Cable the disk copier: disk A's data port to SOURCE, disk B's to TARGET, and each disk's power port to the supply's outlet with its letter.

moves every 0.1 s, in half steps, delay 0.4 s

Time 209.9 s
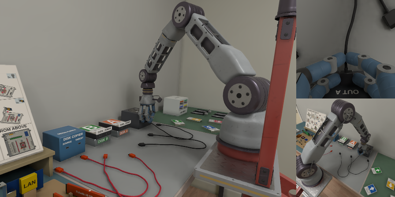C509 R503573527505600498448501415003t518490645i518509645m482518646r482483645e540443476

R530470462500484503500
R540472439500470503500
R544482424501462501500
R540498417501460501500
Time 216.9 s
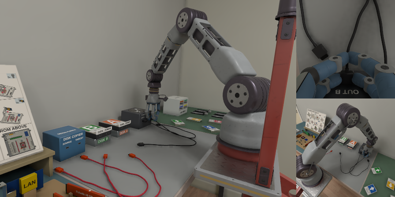C509 R511573541503600497452499412000t519499646i518508648m482517646r482486646e545447484

R500500500
R504500498
R506500497
hold
hold
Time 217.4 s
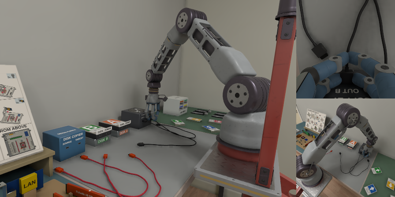C509 R511573541503600498451499413000t519499646i518508648m482517646r482486646e545447483

hold
R503500500t500522485i500464475m500467482r500532482
R500500500t500504494i500484489m500483492r500516492
Rt500483499i500508497m500502499r500496499
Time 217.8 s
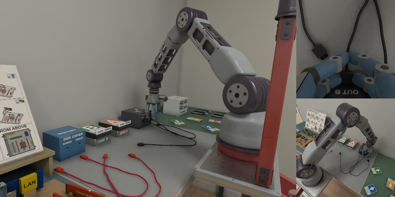C509 R511573541503600498452500412000t518499646i518508648m482517646r482486646e545446483

Rt500477501i500518500m500509501r500488501
Rt500480502i500520501m500510501r500487501
R503498500t500489501i500513501m500508501
R506492497m500503500r500497500
R511484497500498500500
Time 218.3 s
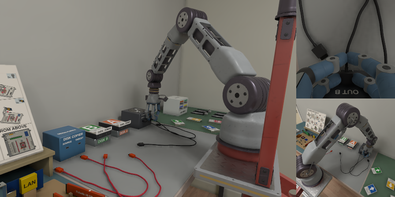C509 R511573541503600498452500412000t518494645i518508645m482518646r482484645e545446483

R524474501500486500500r500501500
R540470507500472500500
R556478522501466501500
R561496535501466501500
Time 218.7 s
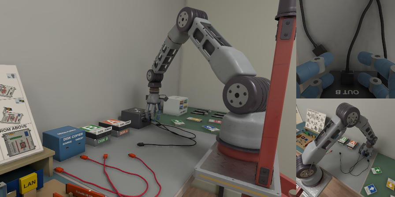C509 R512573541503600498452500412036t518474647i518526646m482527647r482473646e546446483

R549520535500466500500
R531540526500466500500
R516538515501470501500
R504526507501476501500
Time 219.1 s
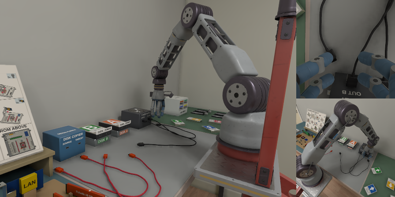C509 R520567543502600499467500406036t518474647i518527646m482527646r482473646e551442481

R500512503500486500500
hold
hold
hold
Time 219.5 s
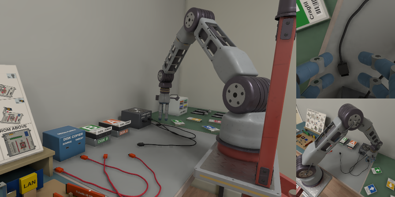C509 R528573548501600500491500400036t518474647i518527646m482527646r482473646e554445487

R497514506500492500500t500502500i500499500m500498500r500501500
R496528510500484500500i500497500m500497500r500503500
R496536510500484500500t500508498i500488497m500488497r500512497
R497532506501490501500t500501500i500498500m500499500r500502500
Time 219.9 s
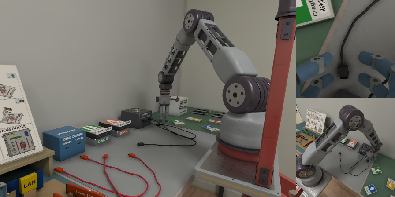C509 R528575549501600500497500400036t518474647i518527646m482527646r482473646e554446488

R497524503
R500512500500498500500t500497501
R500506500
hold
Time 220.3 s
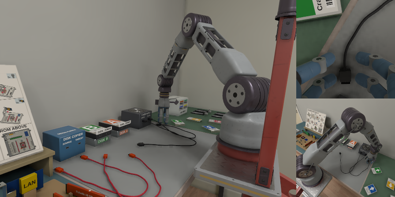C509 R527581550501600500507500400025t518479646i518520645m482520645r482480645e553450490

hold
Rt500503500i500497500m500497500r500502500
R499502499t500505500i500496500m500496500r500504500
Rt500505500i500496500
Rt500505500i500496500m500496500r500504500
Rt500505500i500496500m500496500r500504500
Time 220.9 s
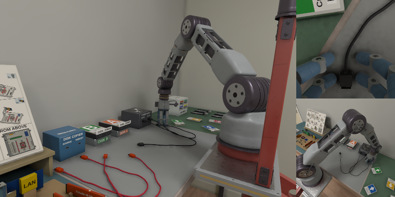C509 R527583551501600500508500400031t518477647i518523646m482523646r482477646e552452492

Rt500505500i500496500m500496500r500504500
Rt500505500i500496500m500495500r500504500
Rt500505500i500496500r500504500
Rt500505500i500496500m500495500r500504500
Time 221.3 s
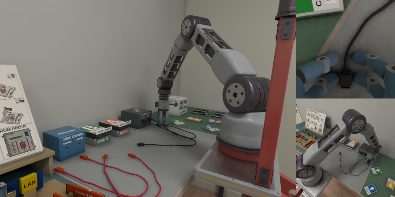C509 R527583550501600500508500400019t518483647i518518646m482521646r482481646e552452492

Rt500505500i500496500m500494500r500499500
Rt500505500i500496500m500499500r500499500
Rt500504500i500496500
Ri500496500
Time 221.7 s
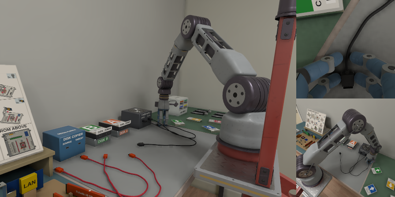C509 R527583550501600500508500400008t518490647i518514646m482521647r482485647e552452492

Rt500504500i500495500
Rt500505500i500495500
Ri500494500
Ri500492499
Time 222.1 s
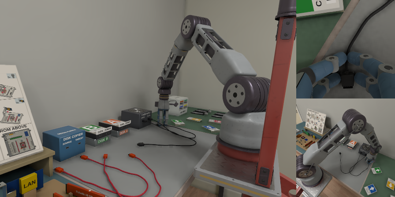C509 R527583550501600500508500400000t518495647i518510647m482521647r482484647e552452492

R500502500500502500500i500491499
R500488500500506500500t500508497i500490496m500492498r500507498
R497468497501512499500t500518490i500476486m500477491r500521491
R491438483501518499500t500526483i500464475m500465482r500534481
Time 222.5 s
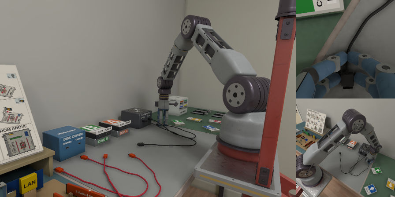C509 R527583551501600500508500400000t518496648i518509648m482520647r482484647e552451492

R480422465499522499500t500529480i500460470m500462478r500537477
R465440437499522499500t500527481i500460471m500463479r500536478
R451470418500522497500t500527482
R445490407500522497500
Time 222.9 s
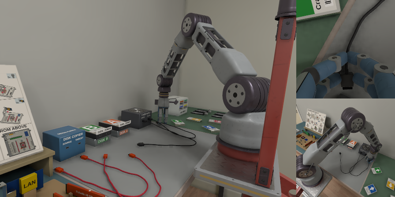C509 R526578550502600500502500400000t518498648i518508648m482518646r482486646e552450490

R443498403499522499500
R443500403499522499500
R443502406499522499500
R442508407499522499500
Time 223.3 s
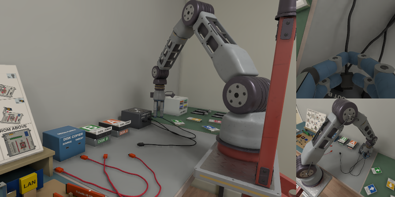C509 R518567536504600500485501401000t518499647i518508648m482517646r482486646e550440479

R440512409499522499500
R440518409499524499500t500526482
R442524416499522499500
R455522436499518499500
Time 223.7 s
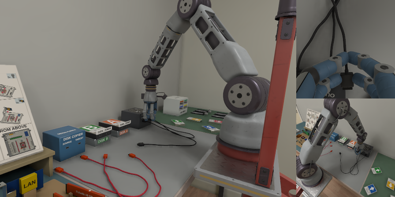C509 R505568515505600499469501405000t518499647i518508648m482517646r482486646e544435468

R470514459499514499500
R487506479497508500500
R496502493
hold
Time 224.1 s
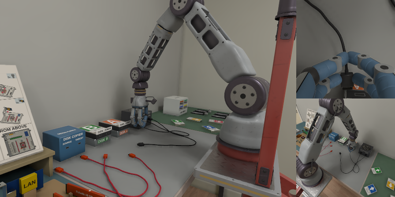C509 R493572497506600498454501411000t518499647i518508648m482517646r482486646e535436460

hold
hold
R493498504499504499500
R485498508498506496500
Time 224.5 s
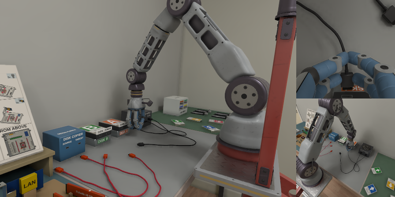C509 R490573493506600497450500414000t518499647i518508648m482517646r482486646e532437458

R485500508
R489500506499502499500
R492500506
R492502506
R489500506
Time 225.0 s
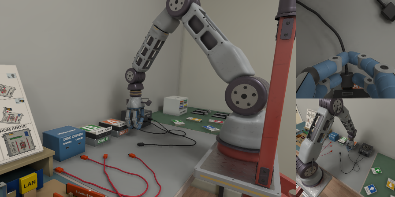C509 R489573494507600496448500415000t518499647i518508648m482517646r482486646e531438459

R485500508
R482498511
R481498512501498501500
hold
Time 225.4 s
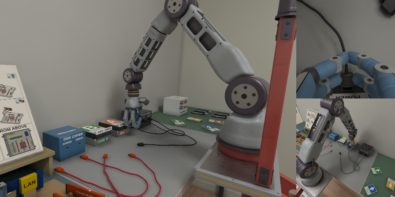C509 R487573495508600495447500415000t518499647i518508648m482517646r482486646e529439460

hold
R490500505
hold
hold
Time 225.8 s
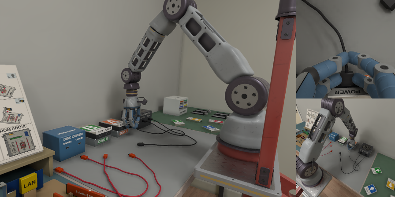C509 R484573496509599495447500415000t518499647i518508648m482517646r482486646e528440461

R496500502
R501500499
R504500498
R506500497
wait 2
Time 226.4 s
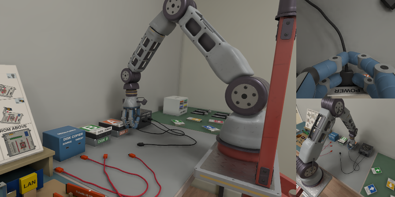C509 R484573496508600495448500415000t518499647i518508648m482517646r482486646e528440461

hold
R501500499t500522485i500464475m500467482r500532482
R500500500t500504494i500484489m500482492r500516492
Rt500483499i500509497m500502499r500495499
Rt500478500i500519499m500509500r500488500
Rt500480502m500510501r500487501
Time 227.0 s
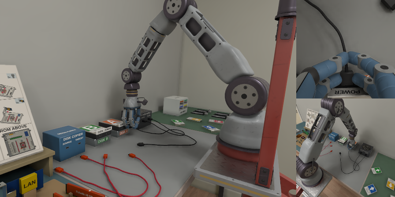C509 R485573496508600496448500415000t518499647i518508648m482517646r482486646e529440460

Rt500489501m500508501
R504494498i500505501m500503501r500496501
R508486494500498500500r500500501
R518476487501484501500m500499500r500501500
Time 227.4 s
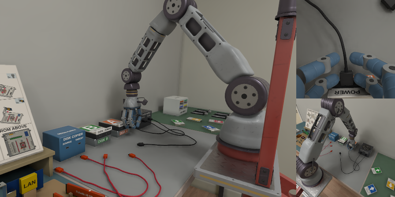C509 R485573496508600495448500415022t518481646i518518646m482522646r482479646e529440460

R529474478500470503500
R537476463500464503500
R539486452500462503500
R539492446500460503500
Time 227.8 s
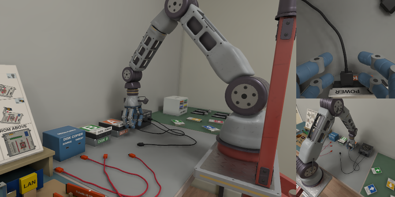C509 R486571495508600496449500414037t518474647i518526647m482527647r482473647e530439460

R539498446500462503500
R539500446500462503500
R538502445500462503500
R533508444500462503500
